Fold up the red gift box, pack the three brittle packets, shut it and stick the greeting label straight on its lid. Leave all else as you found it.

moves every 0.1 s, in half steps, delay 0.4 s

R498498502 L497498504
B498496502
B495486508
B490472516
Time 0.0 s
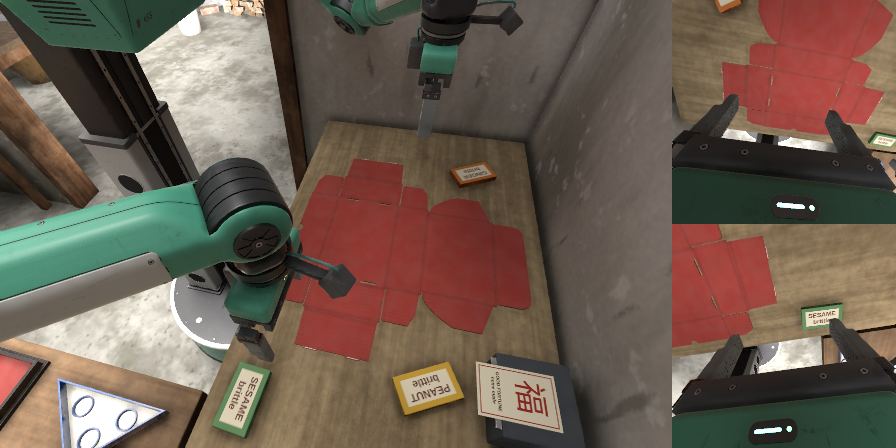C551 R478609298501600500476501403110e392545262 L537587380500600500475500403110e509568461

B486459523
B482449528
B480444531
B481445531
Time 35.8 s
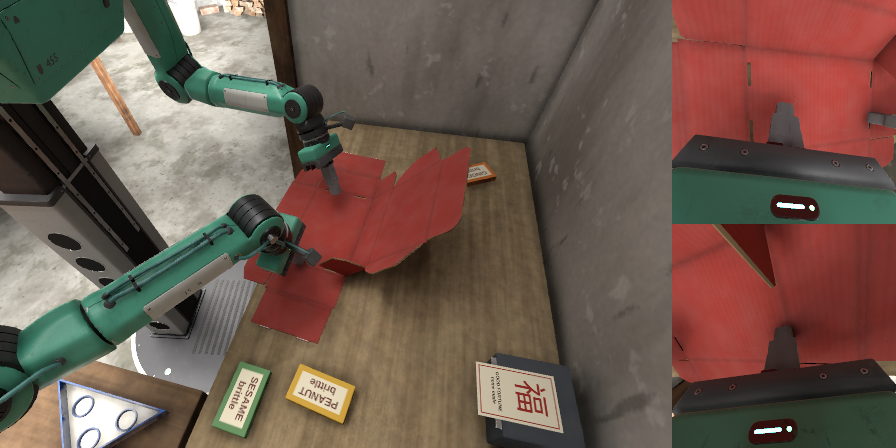C551 R475657350520594526464532412000e394599275 L496648392531585458452476416000e395607455

hold
L524502532493500505500
L552506562489500508500
L571510581486500512500
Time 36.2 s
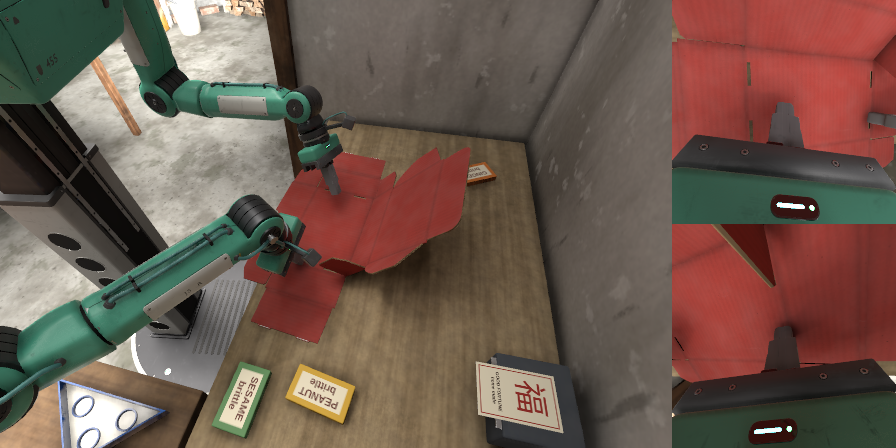C551 R475657350520594526464532412000e394599275 L496648392531585458452476416000e391608446

L577510584486502514500e586492537
L582510579486506516500e601486531
L588510565486508516500
L598512534488508514500
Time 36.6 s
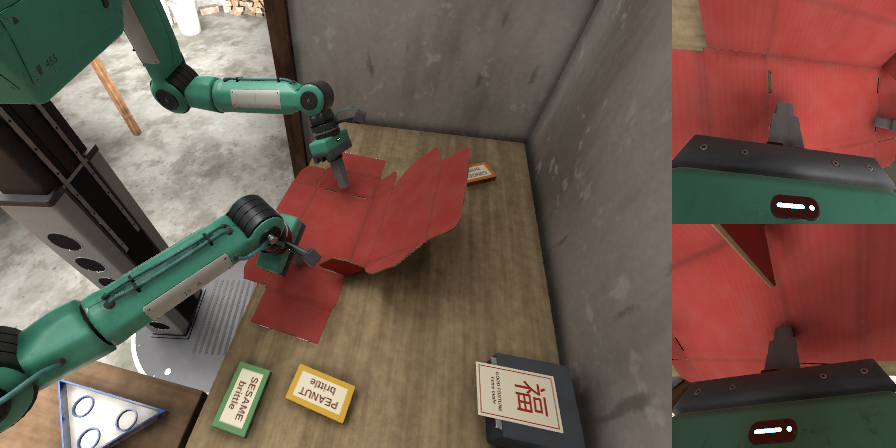C551 R475657350520594526464532412000e394599275 L505650403526584452453468418000e401607452

L603512503490504511500
L593510469493502509500
L572508452497502508500
L517504454
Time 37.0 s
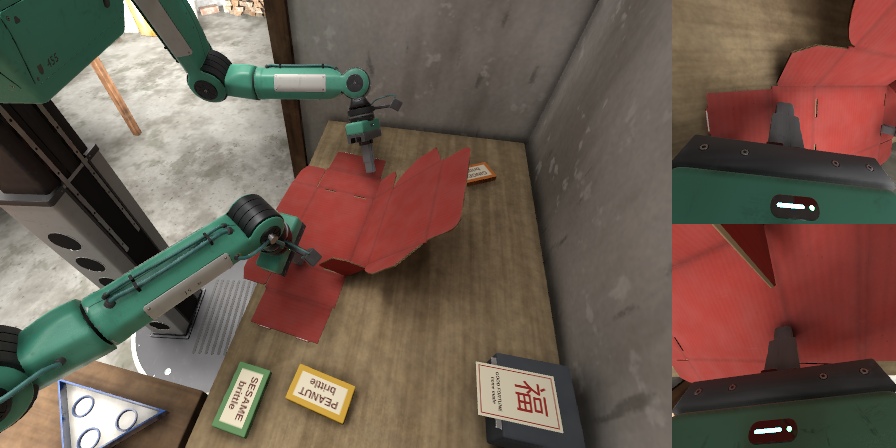C551 R475657350520595526464531412000e394599275 L524652416514581442453454424000e424603457

L460498466
L425490487
L412484495
L410482479502500500500
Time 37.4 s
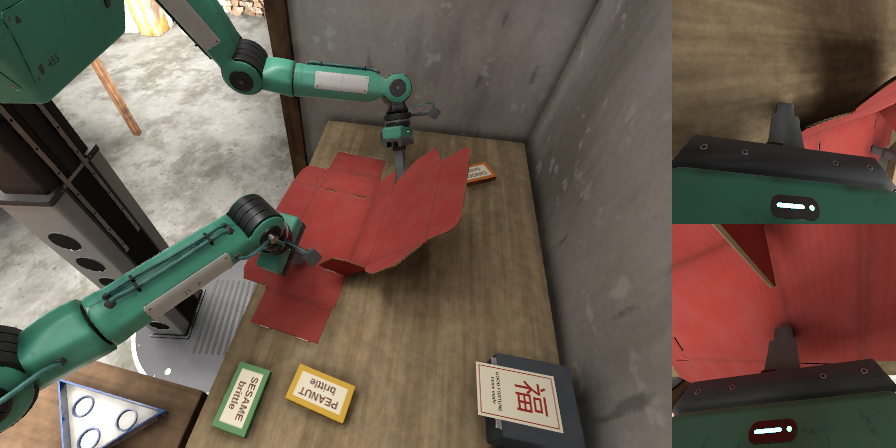C551 R475657350520595526464531412000e394599275 L539654407508579439455449427000e442597451

R495522505 L421474458504500499500
L436476438e443518474
L452486428e461512460
L475500424502498498500
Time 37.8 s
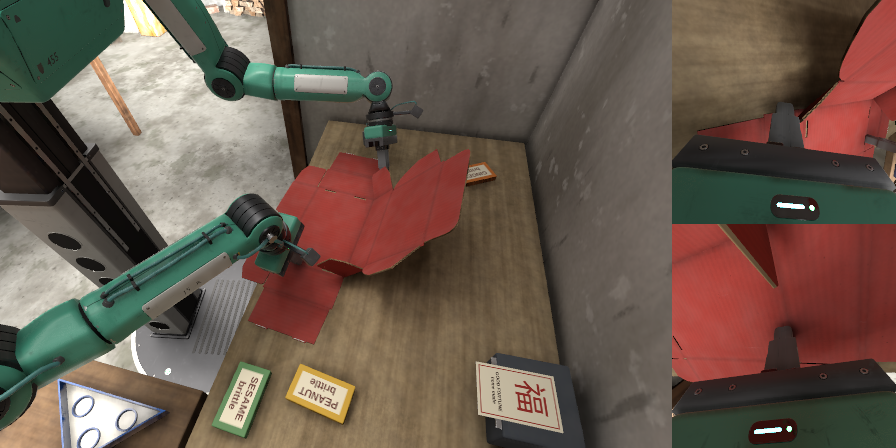C551 R475657350520595525464531412000e394599275 L523650406509579440455450426000e426603453

L492512430507498497500
L498512457506498499500
L500504486
hold
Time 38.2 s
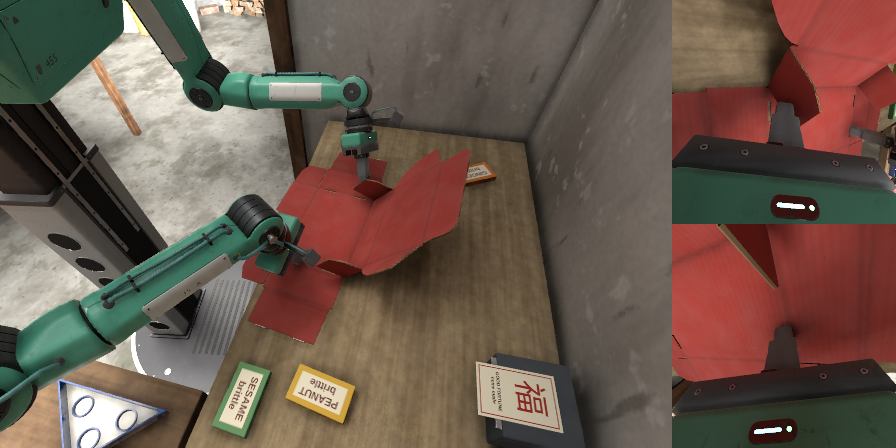C551 R475657350519595526464531412000e394599275 L513647391511581442455452425000e417606446

hold
hold
hold
hold
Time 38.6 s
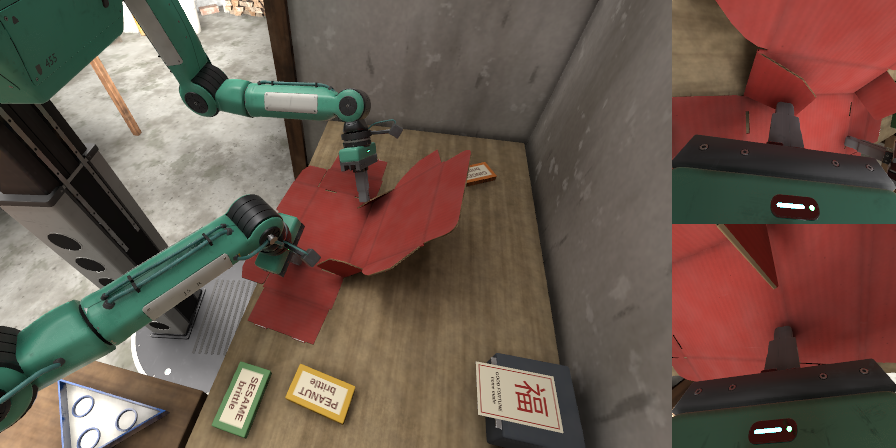C551 R475657350519595526464531412000e394599275 L513649386512582444455454423000e417606443

L501500504
hold
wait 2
L506508487502500498500
L507516477506498499500
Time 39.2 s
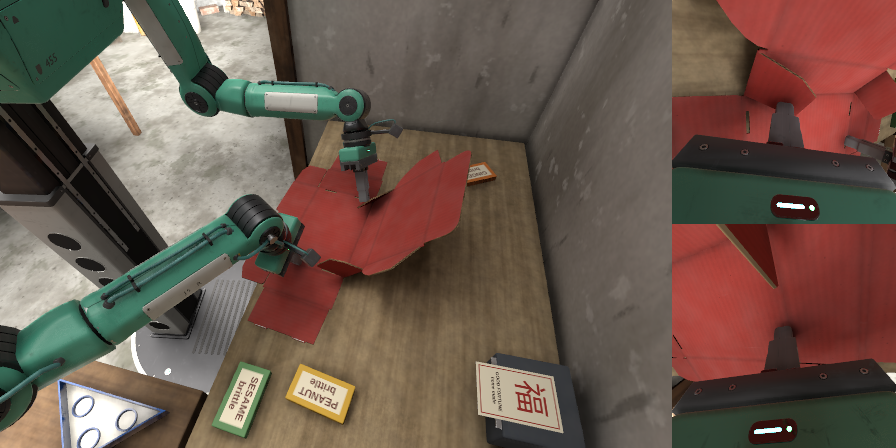C551 R475657350519595526464531412000e394599275 L513649386512582444455454423000e417606443

L481514489513496506500
L448510511520496513500
L430506520530494515500
R498518500502498500500 L432504512536492513500
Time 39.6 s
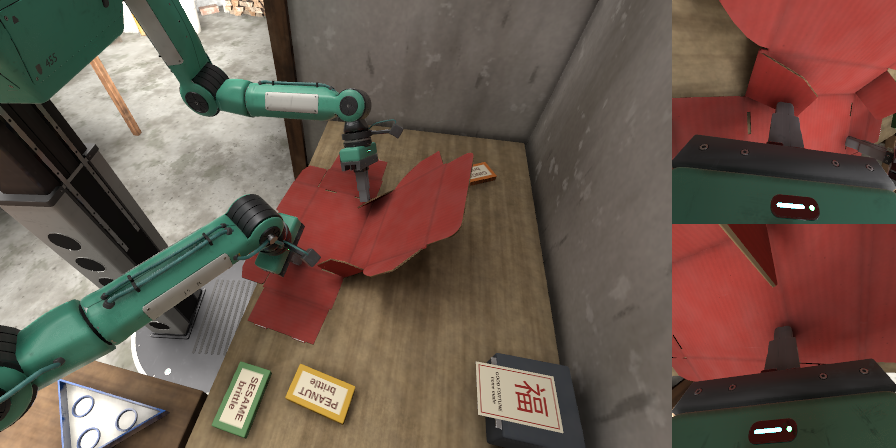C551 R475657350519595526464531412000e394599275 L514650384512583445455455423000e419606441

R509496477513492496500 L451500489543492508500
R524474447523488491500 L474498470546494503540
R534464418528488488500 L490498470540496500540
R534466406530488486500 L495502481530498500540
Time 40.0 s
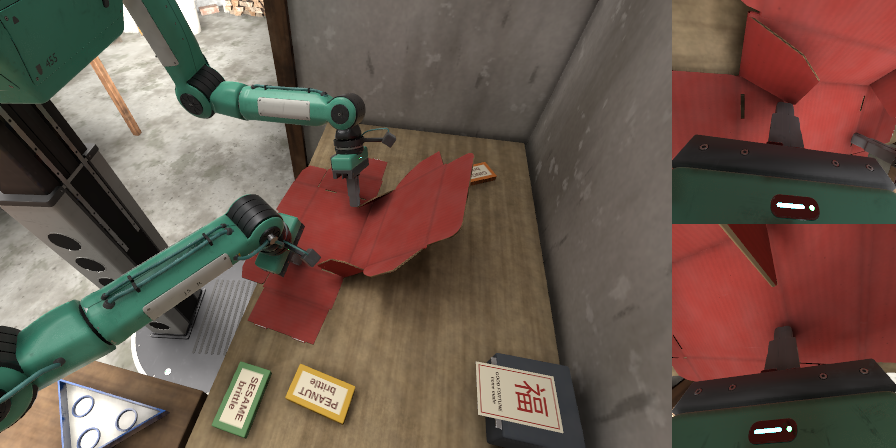C551 R475657350519595526464531412000e394599274 L503652386507592461462467414000e413607441

R528484403531492484500 L497510495518498501540
R532498406529496484500 L498514502510500497540
R547508414524498487500 L497516504504500499537
R567512429520500491500 L498518502
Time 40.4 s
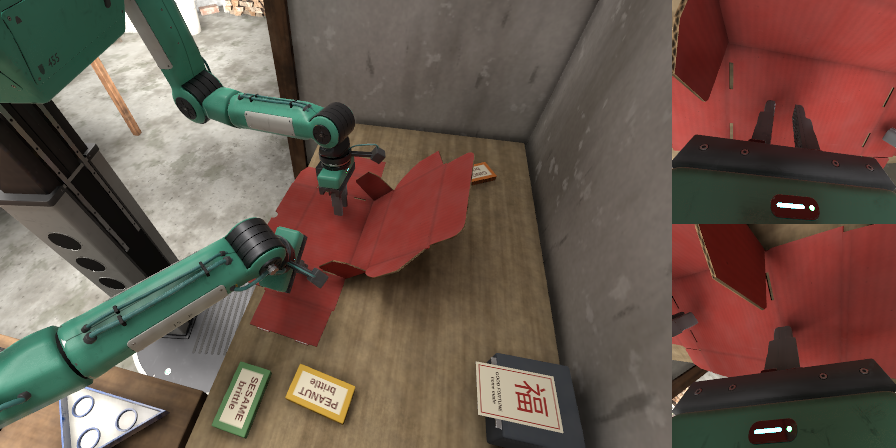C551 R480652338522588543473548416000e392589258 L498652381506599491466493406045e416606434

R586516454513500494500 L500528502
R587514482509498495500 L500536502
R555508524 L499530504
R514502555
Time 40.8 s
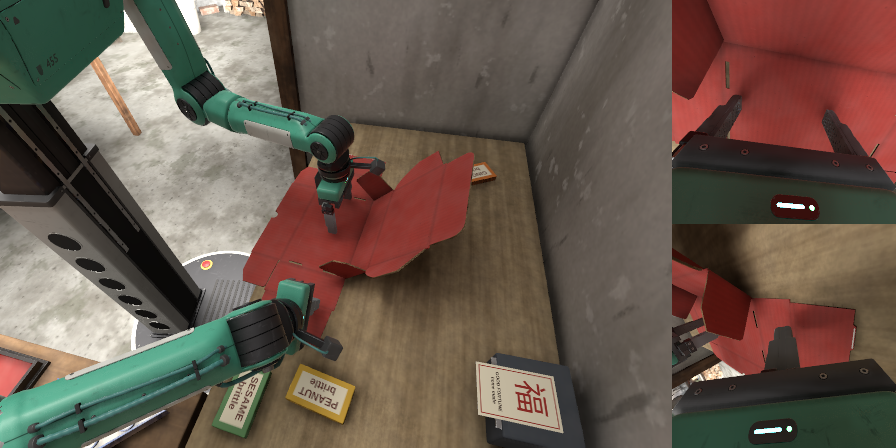C551 R489652318529575560481566427000e393582249 L498655381506600498467500406110e417606433

R471492558499502496500
R446478553497502492500
R447470559494500489500
R465466574487500490500
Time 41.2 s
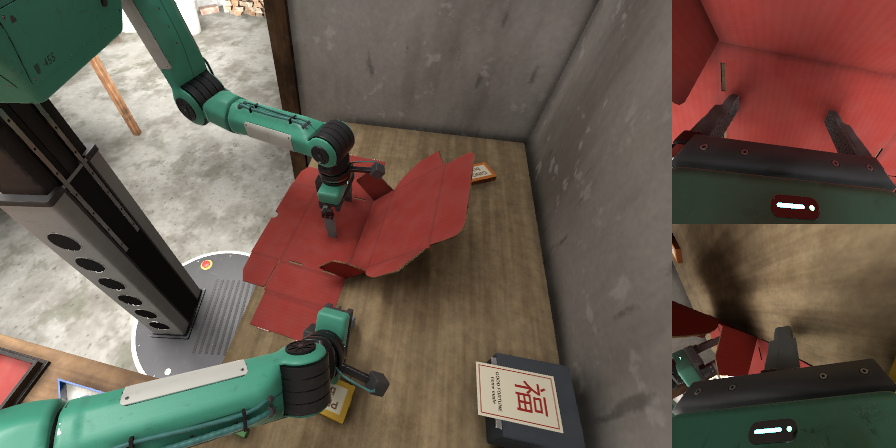C551 R503654317530570565484571431000e402586256 L498657380506600497467499406109e418606433

R488474581474504498500
R509484580461508504500
R530498573465508505500
R544510561478506501500
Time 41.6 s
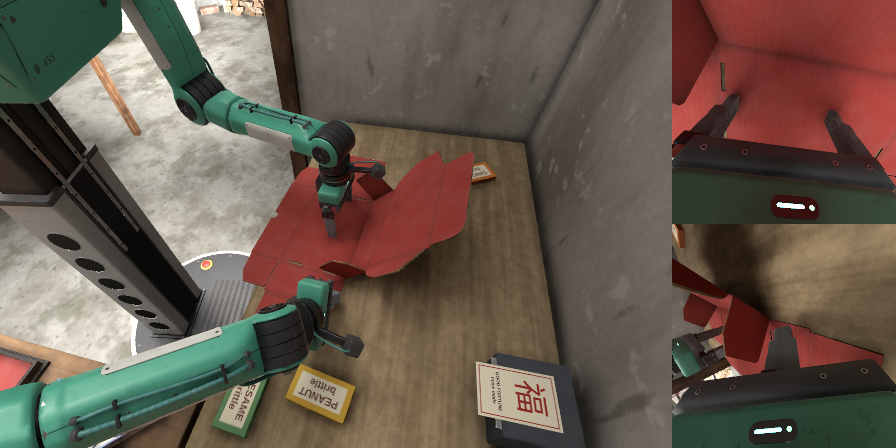C551 R493649329535571562488569428000e394587256 L498657380505600498467499406109e418606433

R546520543486504500500
R535522525490502501500
R484514514489498508500
R426506507485496518500
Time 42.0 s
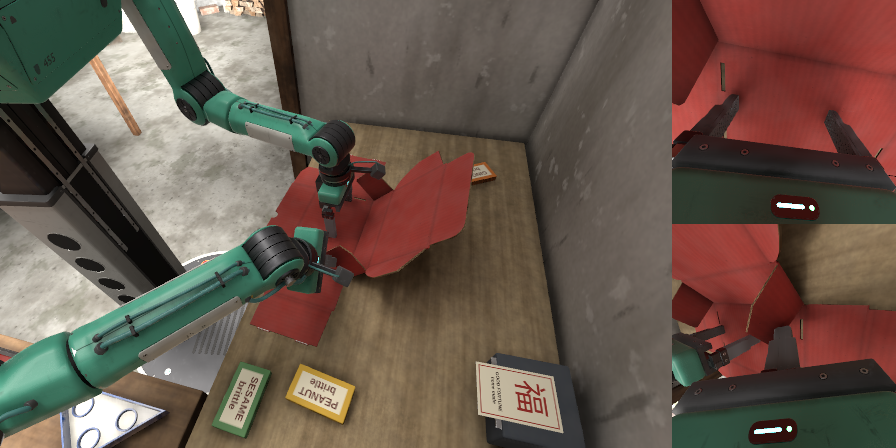C551 R496647345536583542483550415000e402596270 L498657380505600498467499406109e418606433

R388502506480494523500
R377500510478492525540
R397496511474472512540
R423492513468448495540
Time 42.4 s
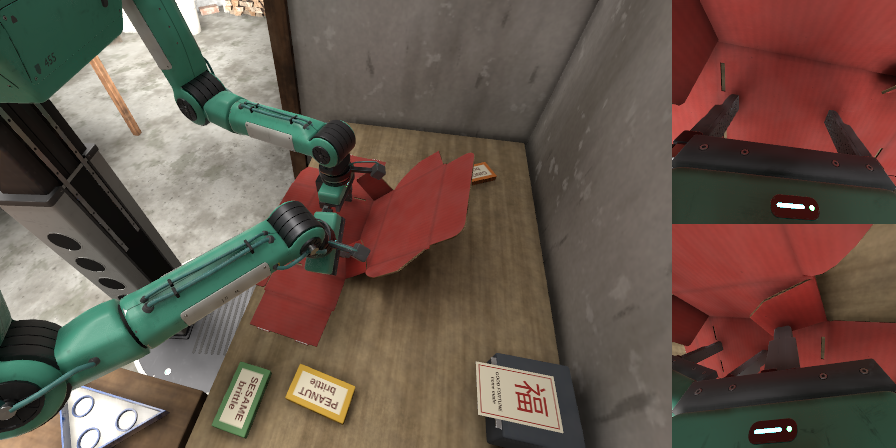C551 R497651350533588534481542411000e404598275 L498657380505600498467499406109e418606433

R445490516468432483526
R453490519468426481500
R454492522464424481500
R452494525460424480500
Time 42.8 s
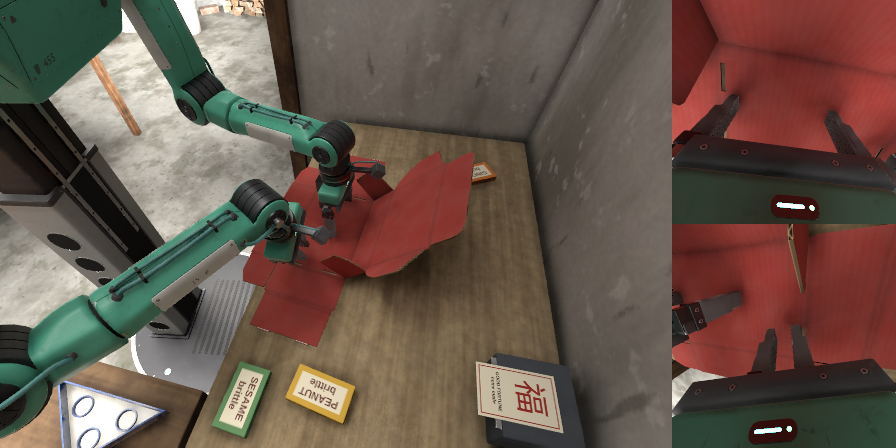C551 R474650352519596521492523403041e401597273 L498657380505600498467499406109e418606433

R451496529458428482500e542498514
R451498529456430483500e545502525
R453502530454430483500e544504533
R456508528454434483500e539506538
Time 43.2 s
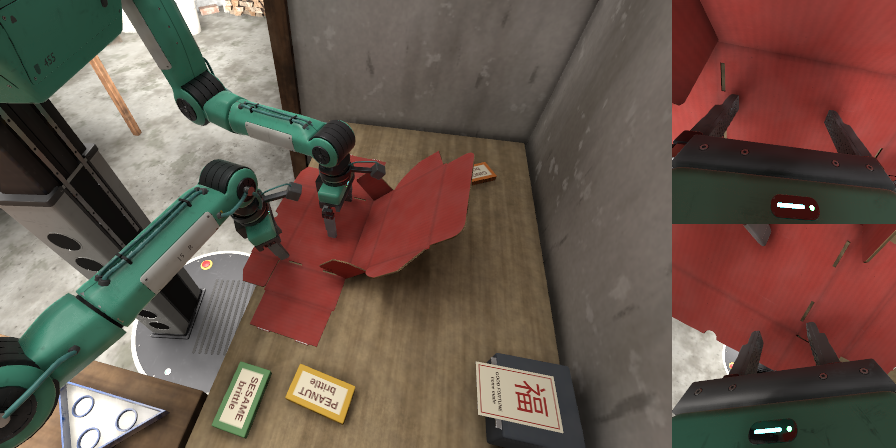C551 R463648356526596508546495411056e407595271 L498657380505600498467499406109e418606433

R471530520462458482500e523510540
R486550512473482480500
R497540506486496486500
R500516500
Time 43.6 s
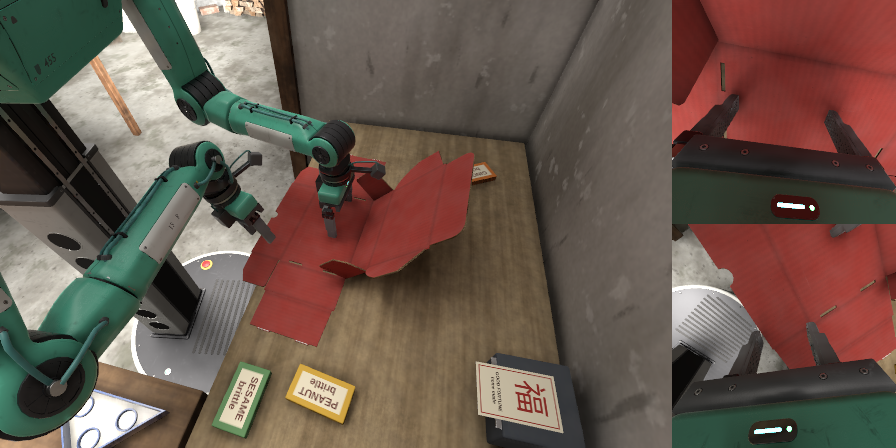C551 R453648363538592493580463453056e416596277 L498657380505600498467499406109e418606433

hold
hold
hold
hold
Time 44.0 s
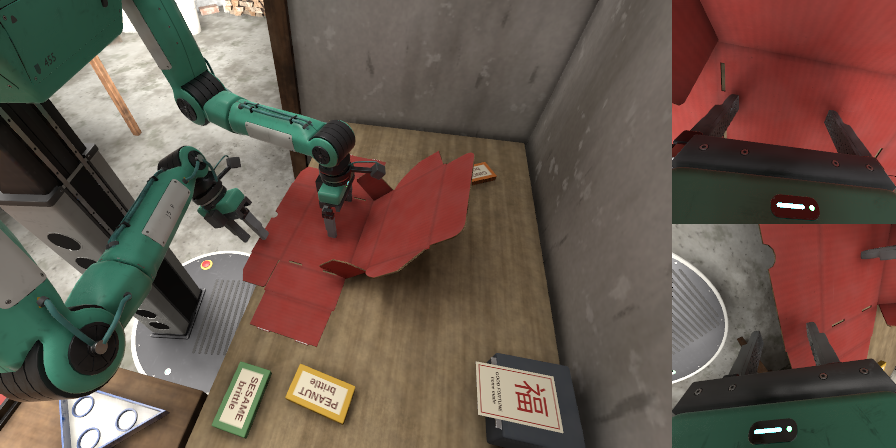C551 R450656365550585483580447472056e416598283 L498657380505600498467499406109e418606433

R502502500
R504504501
hold
hold
R505502497
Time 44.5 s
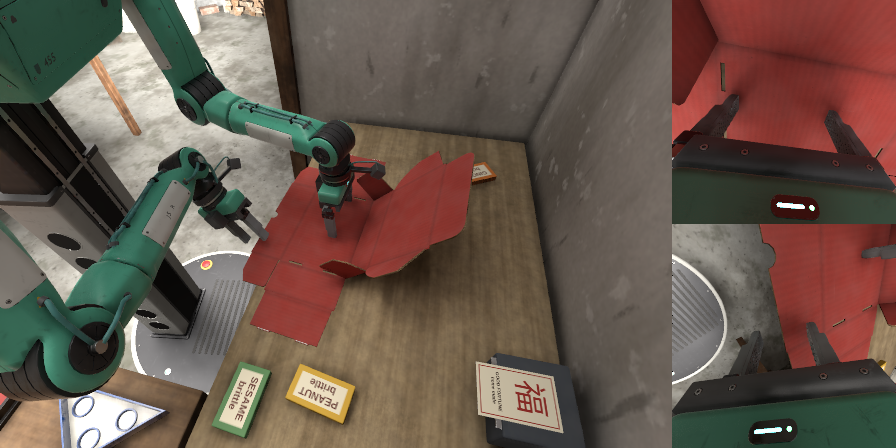C551 R450656365550585483580447472056e416598282 L498657380505600498467499406109e418606433

R520506487
R538506475
R538492477
R530472486
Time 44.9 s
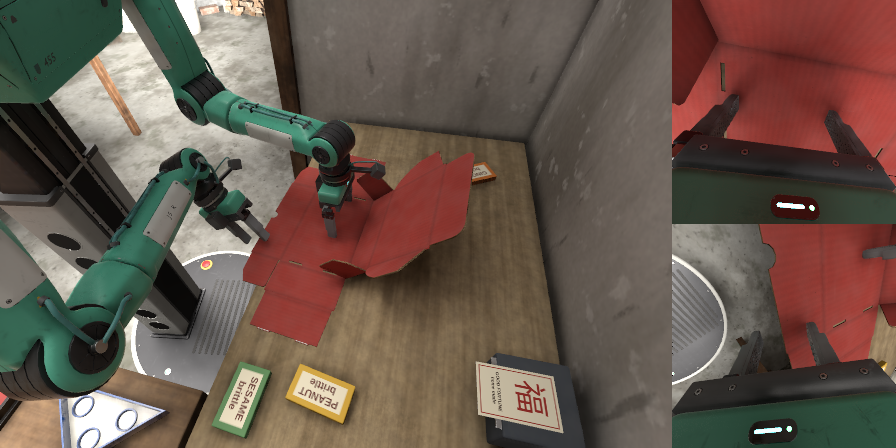C551 R450656364550585483580447472056e416598282 L498657380505600498467499406109e418606433

R532446490501498504500
R547426485505498507500e537474471
R572434476513498510500 L495530503
R589458471517496511500
